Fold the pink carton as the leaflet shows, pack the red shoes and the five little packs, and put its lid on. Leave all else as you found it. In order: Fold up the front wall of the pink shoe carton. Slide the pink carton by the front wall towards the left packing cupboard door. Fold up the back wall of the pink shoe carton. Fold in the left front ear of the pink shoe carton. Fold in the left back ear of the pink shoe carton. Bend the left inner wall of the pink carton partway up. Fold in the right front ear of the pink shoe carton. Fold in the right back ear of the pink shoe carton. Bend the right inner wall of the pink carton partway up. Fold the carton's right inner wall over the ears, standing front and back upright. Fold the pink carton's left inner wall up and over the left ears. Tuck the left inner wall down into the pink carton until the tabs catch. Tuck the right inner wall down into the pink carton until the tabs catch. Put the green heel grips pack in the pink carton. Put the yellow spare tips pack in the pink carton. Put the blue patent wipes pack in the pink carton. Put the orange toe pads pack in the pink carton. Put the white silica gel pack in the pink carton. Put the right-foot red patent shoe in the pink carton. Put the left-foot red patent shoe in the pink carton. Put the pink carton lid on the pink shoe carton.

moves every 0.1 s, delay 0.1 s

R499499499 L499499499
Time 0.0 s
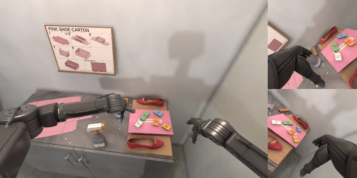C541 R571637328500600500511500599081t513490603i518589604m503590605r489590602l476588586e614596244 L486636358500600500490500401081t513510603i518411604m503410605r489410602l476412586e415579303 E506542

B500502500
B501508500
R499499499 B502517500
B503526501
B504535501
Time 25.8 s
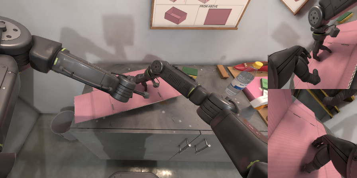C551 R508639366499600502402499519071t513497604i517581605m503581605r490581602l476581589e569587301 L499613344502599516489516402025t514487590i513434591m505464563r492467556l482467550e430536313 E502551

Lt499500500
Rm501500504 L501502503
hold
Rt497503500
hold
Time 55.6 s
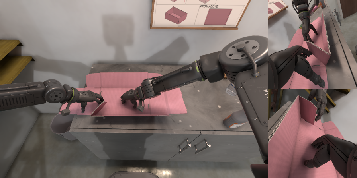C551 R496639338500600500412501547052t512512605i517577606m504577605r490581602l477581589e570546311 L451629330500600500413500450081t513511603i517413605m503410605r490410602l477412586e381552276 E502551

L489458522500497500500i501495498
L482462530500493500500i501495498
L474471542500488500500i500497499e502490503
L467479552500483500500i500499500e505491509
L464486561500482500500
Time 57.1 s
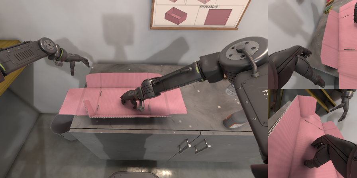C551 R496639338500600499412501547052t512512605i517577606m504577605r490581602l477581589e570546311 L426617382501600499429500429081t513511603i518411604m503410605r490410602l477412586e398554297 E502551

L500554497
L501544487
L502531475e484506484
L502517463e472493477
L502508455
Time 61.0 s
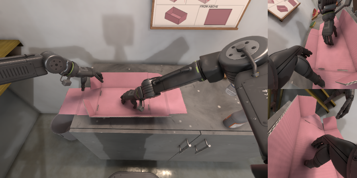C551 R496639338500600500412501547052t512512605i517577606m504577605r490581602l477581589e570546311 L451611350500600500418500442081t513511603i517412604m503414605r490411602l477412586e386545284 E502551

Li496499499m502544464r502552467l506552489
Li498499500m500525466r502536455l505546467
Li498500500m500508478r501512467l505524462
Lm501502493r501502486
Lm500501495
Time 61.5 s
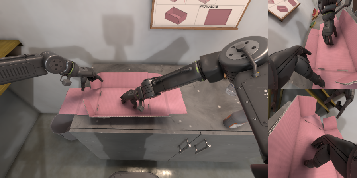C551 R496639338500600500412501547052t512512605i517577606m504577605r490581602l477581589e570546311 L451611350500600500418500442062t513511603i513411604m505463566r492466560l483468557e386545284 E502551

Lt499497501i499507502r500500496l500500495
L496500500500502499500t500492501i500512495m500500498
L489500498501505498500t500489498i500515490
L476500495502510495500t500489493i500512486r500500499
L464501491503514492500t500489487i500510490
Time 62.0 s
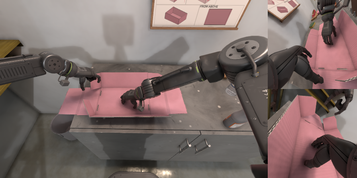C551 R496639338500600499412501547052t512512605i517577606m504577605r490581602l477581589e570546311 L449611350502600500417501445044t513501604i513427598m505463563r492466556l482467550e385546283 E502551

L453501488504518490500t500490488i500504496
L447501487505521488500t500493493i500504499
L446503488505522488500t500496497
L447507488506522487500t500498500i501503500e493512484
L449516489505519489500t501489498i502511497m500500498r500500498l500499499e497510491
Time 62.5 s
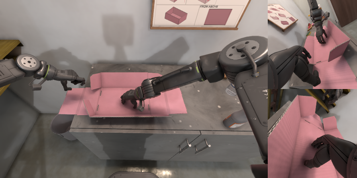C551 R496639338500600500412501547052t512512605i517577606m504577605r490581602l477581589e570546311 L431612345515599503407516467028t513489591i513434591m505463563r492466555l482467550e380552273 E502551

L451526489504515491500t500498499i500499500m500500499r499500500l500499500e500511497
L454540490i499497501m501500500r500500501l500500501
L459551491m500500501r500500501l500500501
L464557492501502500500
L470557493e509531507
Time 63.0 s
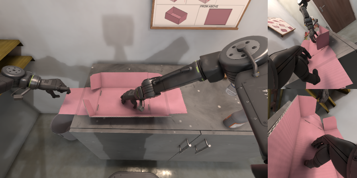C551 R496639338500600500412501547052t512512605i517577606m504577605r490581602l477581589e570546311 L413624341526596504405526482025t513486590i513435592m505463562r492466556l482467550e379557272 E502551

L480549495e510531506
L489539497e509528504
L496529498
L500522499
L505514500
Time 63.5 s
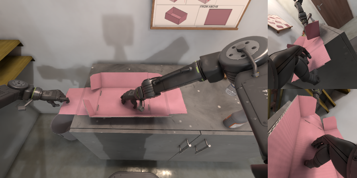C551 R496639338500600500412501547052t512512605i517577606m504577605r490581602l477581589e570546311 L407641340526597504405526483025t513487590i513434592m505463562r492466556l482467550e383568275 E502551

L510508500
L513503501
L513501501e500504497
Lt501500500
Lt501499500
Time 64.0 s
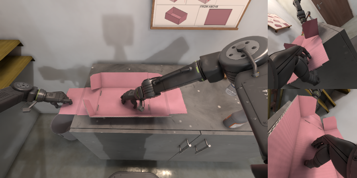C551 R496639338500600500412501547053t512512605i517577606m504577605r490581602l477581589e570546311 L410644340525597504405526483027t513488590i513435592m505463562r492466556l482467550e384570275 E502551

Lt501498500
Li500499500
hold
Lt501497499
L503500500t500498500
L504500500t500498499
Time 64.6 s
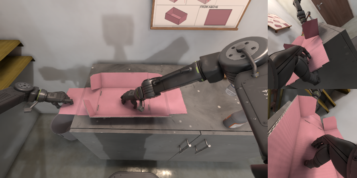C551 R496639338500600500412501547053t512511605i517576606m504577605r490581602l477581589e570546311 L411644340526597504405526483026t514487591i513435591m505463562r492466556l482467550e384571274 E502551

L506500500i500499501
L506501500
hold
Lt500499500i499498502
hold
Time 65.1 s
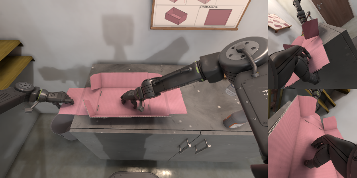C551 R496639338500600500412501547053t512511605i517576606m504577605r490581602l477581589e570547311 L412644340526597504405526483025t514486590i513435591m505463562r492466556l482467550e384571274 E502551

hold
L504501501t500499500
L506501501
L507499501
L507498501t500499499
L506495501
L506492501499500502500
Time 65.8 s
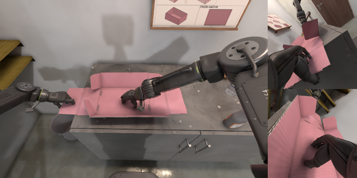C551 R496639338500600500412501547053t512511605i517576606m504577605r490581602l477581589e570547311 L413644340526597504405526483026t514487591i513434592m505463562r492466556l482467550e384571274 E502551

L507487501i500499500
L508484501499500503500i500501499
L510480501499500503500t501499500
L513477501499500504500
L517474501499500504500t502498500
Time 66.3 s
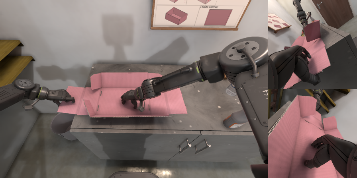C551 R496639338500600500412500547053t512511605i517576606m504577605r490581602l477581589e571547311 L414639340523597504404523483027t513488590i513434592m505463562r492466556l482467550e382568272 E502551

L522473501499500504500t502497499
L528474501499500504500
L533476501499500505500
L537479500t502497499
L539482501
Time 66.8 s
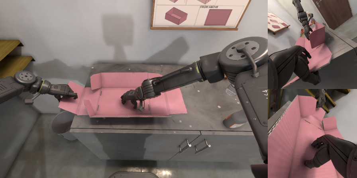C551 R496639338500600500412501547053t512511605i517576606m504577605r490581602l477581589e570547311 L422630340517598503403517483026t515487590i513434592m505463562r492466556l482467550e380563271 E502551

L539488500e502495507
L537492501
L532497500
L526500500
L518501500t500499500
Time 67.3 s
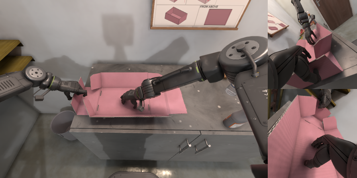C551 R496639338500600500412501547053t512511605i517577606m504577605r490581602l477581589e570546311 L435624340515599502403515483026t515487590i513434592m505463562r492466556l482467550e381561273 E502551

L510501500t500498499
L499498501
L488494501t500496498
L481488501r500501498
L479482500
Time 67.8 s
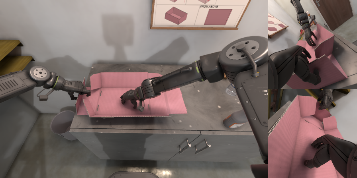C551 R496639338500600500412501547053t512511605i517577606m504577605r490581602l477581589e570546311 L437624340515599502403515483026t515487591i513434592m505463562r492466556l482467550e381561273 E502551

L483474500t501498499r500501499
L489470500t500499499
L494475501t501500500r500500501
hold
Lt500501500
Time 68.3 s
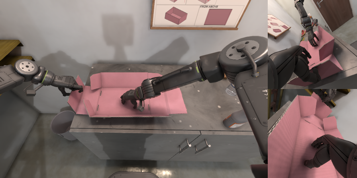C551 R496639338500600500412501547053t512511605i517577606m504577605r490581602l477581589e570546311 L431615340516599503403516482024t515485589i513434592m505463562r492467555l482467550e379558270 E502551

hold
Lt498501501
Lt498501501
R505515499
R507515500499501499500 L504500504500501500500 B499501502
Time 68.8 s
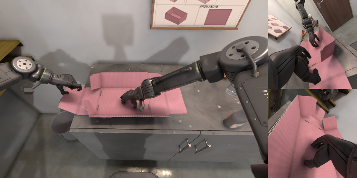C551 R496639338500600500412501547053t512511605i517577606m504577605r490581602l477581589e570546311 L431613340516599502403516482025t514486590i513434592m505463562r492467555l482467550e378558270 E502551

R512515503 L509500508 B496502506
R518515506500503499500 L516500514500503500500 B493503511
R523515508500504499500 L522500518500503500500 B491505515
R528515510499505499500 L527500523500504500500e517504531 B489506518
R532515512499505499500 L531500527500505500500e521504535 B487507520
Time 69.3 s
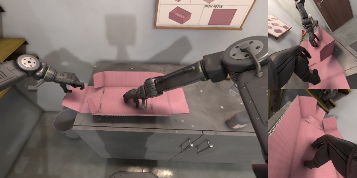C551 R499639340500600500413500549054t511510605i516576606m503578605r490581602l477581589e572546310 L434613343516599502402516485025t513487591i513434592m505463562r492466555l482467550e380559273 E502551

R534515512499505499500 L534500528500506500500e524505536 B486507521
R536515512499505498500 L535500528501506500500e526505536 B487507521
R535515510499505498500 L535500527500505500500 B488506520
R532515509498505499500 L532500525500505500500 B489505518
R528515507498504499500 L528500521 B491504514
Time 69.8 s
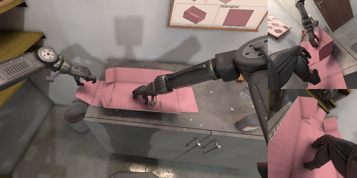C551 R512639346500600500416500555059t509506605i515576606m503578605r490581602l477581589e578544309 L447613353516599501402516492025t513487591i513434592m505463562r492466555l482467550e389560287 E502551

R523515505498503499500 L522500516501503500500 B494503510
R516515503 L515501511 B497502506
hold
R508515500
hold
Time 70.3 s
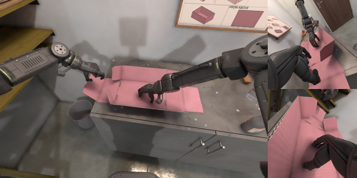C551 R519639349500600500419500558061t511505605i517578606m505580605r490581602l477581589e581542308 L455613359516599500401516496025t513487591i513434592m505463562r492466555l482467550e397562295 E502551

hold
hold
hold
Lt500501503i500498504m500500503
Lt501507509i501491510m499497517r500503508l501501503
Lt502515513i502483513m499484534r499492532l501503518
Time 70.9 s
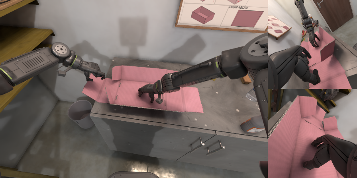C551 R519639349500600499418501558061t513507605i518579606m505582604r490581602l477581589e580541308 L455613359516599501401516496027t513487592i513433594m505463564r492467556l482467550e397562295 E502551

Lt500521510i504481508m499458538r497468545l498483537
Lt501517504i504490503m499451526r498444536l493455535
Lt498510500i502495500m499462510r499450516l494447518
Li501498499m500481500r500474502l495460499
Lm500494499r500489499l500483495
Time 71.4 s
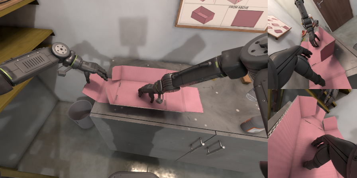C551 R519639349500600499418501558061t513507605i518579606m505582604r490581602l477581589e580541308 L455613359516599501401516496081t514510603i517412605m503414606r489416603l477424591e397562295 E502551

R506514499 L502500501t499498500i501502500m500501499r500501499l500499500
R506510499t500490500i499503500m498501501r500502500l500502499 L507500501500499501500t500495501i501504500m500505500r500503499l500500501
R506503499t500486499i499506499m498504501r500506500l500505498 L514500501500498501500t500492501i500503500m500505500l500501501
R505489499t499483498i500508499m498507501r500508500l500507496 L528500502499496503500i500500499m500505500r500504500l500502501
R504472499t499485497i500508498m499507501 L542500502499494504500m500504500
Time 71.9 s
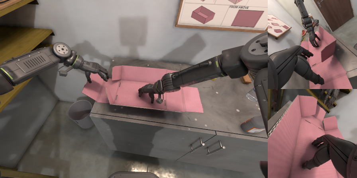C551 R520639348501600499418501558072t513499606i517583606m505584604r490585602l477583588e580540308 L457613359515599501401515494074t513504604i517421607m504415605r489416602l476416588e397561294 E502551

R502451499m498506501r500504500e498455492 L558499502499491506500i500497498m500503500
R502437495i500501500m500502500e508451485 L568498501499489507500t500498500i500494498m500501500
R508438488t500499500e524461479 L576498500499488508500t500488501i500498500m500503500e540485531
R516448479m500499500l500499501e537475474 L580499501499487508500t499500500i500496498m500501500e548483533
R527465467500500500500e554495468 L575506502499488508500t500503500i500498499e552485530
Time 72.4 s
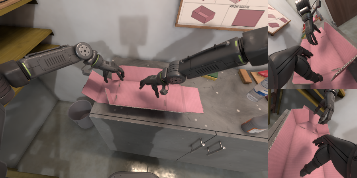C551 R521621347501600499419501559081t512489603i518589604m503590605r490590602l477588585e583527303 L479613359506600499402506482065t513497605i517419607m504420605r489418602l476418589e405559301 E502551

R539481458500501500500l500500501e568515461 L567515502500489508500i500500499
R547493450e577530451 L550529501500492506500
R552500446500502500500e577540441 L533542500
R554504443l500502499e573545430 L518550499
R554506443500502500500e564547421 L507552499501499500500
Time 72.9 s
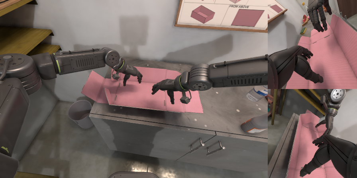C551 R536614330501600499420501559081t512489603i518588605m503590606r490590602l477586587e607530286 L500622360498600498404498470070t513502605i517419606m504420605r489418602l476418589e421556310 E502551

R554507443e555547412 L502544499
R554507443e543544407 L500534499
R550506447500501499500e529535408 L499524499
R545506452 L499518499
R534504462500501499500 L499512499
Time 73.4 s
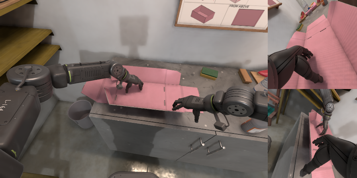C551 R557616310500600500420500561081t512489603i518588605m503590606r490590602l477588586e628547253 L501637360498600499405498470070t513502605i517419606m504420605r489418602l476418589e426565310 E502551

R524503473
R514502484
hold
hold
Lm500499501
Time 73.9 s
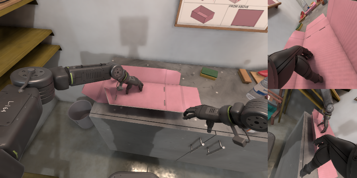C551 R565617302501600500421500561081t512489603i518588605m503590606r490590602l477588586e630553235 L501639361499600500405498470070t513502605i517419606m504420605r489418602l476418589e427567311 E502551

hold
Lm499498501
R499500499
hold
L498503499m499497501
L498506499
L498509499
L498511499
L498514499
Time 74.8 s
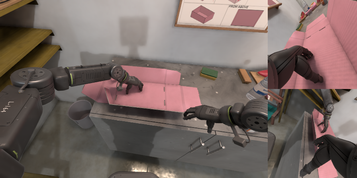C551 R565617302501600500421501561081t512489603i518588605m503590606r490590602l477588586e630553235 L501639361500600500405500470070t513502605i517419606m504420605r489418602l476418589e427568311 E502551

L498515499m499496501
L498515499
L498516499
Lm499495502
Lt500499500
Li501500499m499494502
hold
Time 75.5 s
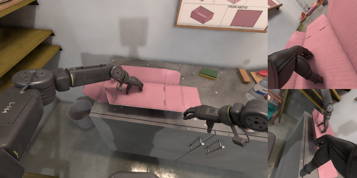C551 R565617302501600500421501561081t512489603i518588605m503590606r490590602l477588586e630553236 L502639362500600501405501470070t513503605i517420606m504421604r489418602l476418589e428569311 E502551

hold
L497516499m499493502
Lt500498500m499492503
R499503501 L497517499
R499508499 Lt500497500i500500501
R498519497499500501500 Lm498491503
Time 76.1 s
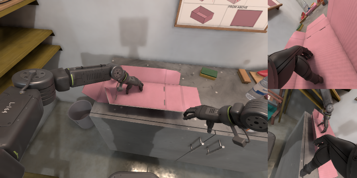C551 R565617302501600500421501561081t512489603i518588605m503590606r490590602l477588586e630553236 L502639362500600501405501470070t513503604i518419605m504421604r489418602l476418589e428569312 E502551

R497533495
R497542498 Lt500497501m498491503
R498544504 Lm498491503
R500537516e497504532 Lt500497501m498490503e507506500
R502525530
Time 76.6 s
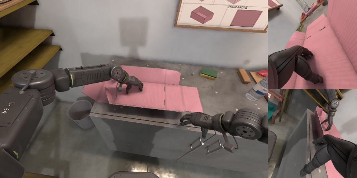C551 R564630301500600500421500561081t512489603i518588605m503590606r490590602l477588586e630553241 L502639362501600502405501470070t512502604i518419606m503421605r489418602l476418589e428569312 E502551

R504514542
R505506550 Lm498489502
R505502554 L498518500
R505500555
R502499555l499500500 Lm498488502
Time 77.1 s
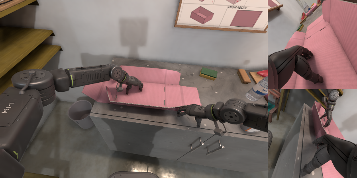C551 R566635316500600499421501561081t512489603i518588605m503590606r490590602l477588586e628554255 L502640362501600502405502470070t512502604i518419606m503421605r489418602l476418589e428569312 E502551

R497498554e485500540
R489496551500500500500e483498541 Lm498488501
R477494544
R467494534 Lm498487501
R461495520m500501499
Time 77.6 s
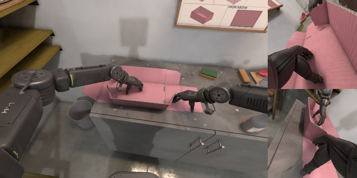C551 R563633335500600499421500561081t512489603i518588605m503589606r490590602l476588586e622554271 L502639362501600502405501470070t513502604i518419606m503421605r489418602l476418589e427569311 E502551

R458496509 Lt500497501
R459496501 Lm498486501
R464494498i500503499
R475489500
R487479506i501504499e497490505
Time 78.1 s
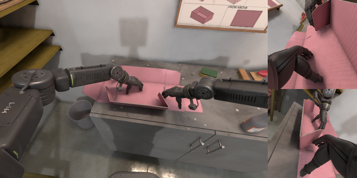C551 R548631337500600499421501561081t512489603i517587605m503590605r490590602l476588586e616554281 L502639362501600501405501470069t513502605i518419606m504420605r489418602l476418589e428569311 E502551

R499466512e502483499
R509459519500501501500m500499500e505481496 Lt500497500i500501500m499496501
R518460526500504501500e503483495 Lt500491501i499505501m499501501
R527467535500509500500 Lt500484501i499508501m500504500
R536476545500514500500i500501500 Lt500485501m500503501
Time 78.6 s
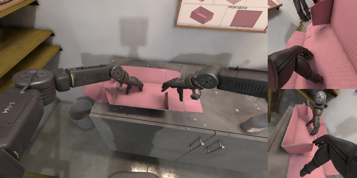C551 R549618342500600500422500563081t512489603i518589604m503590605r490590602l476588586e617549281 L502640362500600501405501470069t513502605i518420606m504421605r489418602l476418589e428569311 E502551

R543483554500518500500 Lt500488501i500505500m500502501
R546489561499518500500 Lt500489501
R544493565500515500500i500499500 Lt500491501i500504500m500501501
R540498568500510500500 Lt500492501i500503501m500500501
R535501568e470511534 Lt500494500i499502500
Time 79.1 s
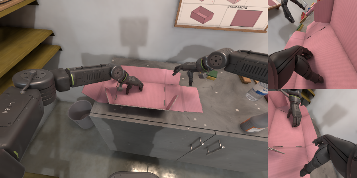C551 R565612363499600499437500577081t512489603i518589604m503589605r490590602l476588586e615548283 L502640362500600501405501470070t513503605i518421605m504421604r489418602l476418589e428569311 E502551

R532503568 Lt500495500i499501500m499499501
R528506561i500501500 Lt500496500
R521512548
R514523533 Lt500496501i500500501
R508538519
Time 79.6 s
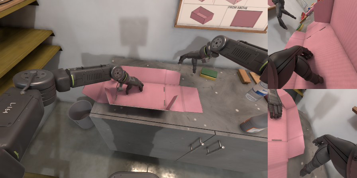C551 R576613385499600499439500579081t512489603i518590604m503589605r490590602l476588586e601554296 L502640362501600500405501470070t513503604i518420605m504421604r489418602l476418589e428570311 E502551

R504550509 Lt500497501
R501556502
R499552494500500499500
R497540483
R495526471e531499480 Lm499498501
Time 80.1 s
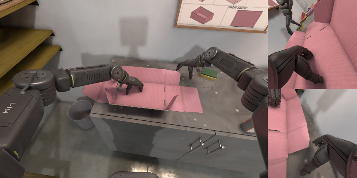C551 R578631387499600499439500579081t512489603i518590604m503589605r490590602l476588586e592565301 L502640362501600500405501470070t513503604i518420606m504421604r489418602l476418589e428570311 E502551

R494513460
R493506453
R492505447
R488506446499498500500i501497501
R483506448499495500500
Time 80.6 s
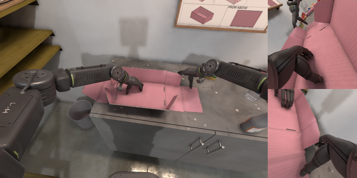C551 R575634372500600501440499580081t512489603i517591603m503589605r490590602l476588586e606562291 L502640362501600500405501470070t513503604i518420606m504421604r489418602l476418589e428570311 E502551

R475501457499491500500i501498501
R465497469499488500500e507489494
R458495484499487500500
R455494498499488500500
R456495508499491500500
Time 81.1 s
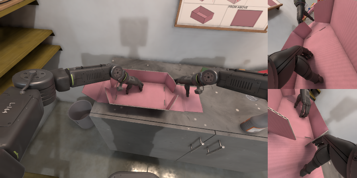C551 R564633358500600500431500572081t512489603i518588605m503589605r490590602l476588586e613557284 L502639362501600500405501470070t513503604i518420606m504421604r489418602l476418589e428569311 E502551

R459496515
R463496518
R468495517
R477488511i500501499
R487476501m501502500e498483504
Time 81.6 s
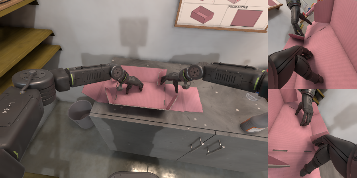C551 R550631363500600499426500568081t512489603i518588605m503588605r490590602l476588586e606557293 L502639362501600500405501470070t513503604i518420606m504421604r489418602l476418589e428569311 E502551

R496463492
R501454486
R503454485m500502500
R503462488i500504499
R503474492
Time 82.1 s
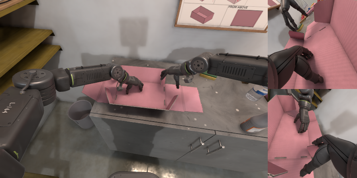C551 R548616359500600500426500568081t512489603i518585605m504590605r490590602l476588586e608549291 L502639362501600500405501470070t513503604i518420606m504421604r489418602l476418589e428569311 E502551

R502486496m500499500
hold
hold
hold
hold
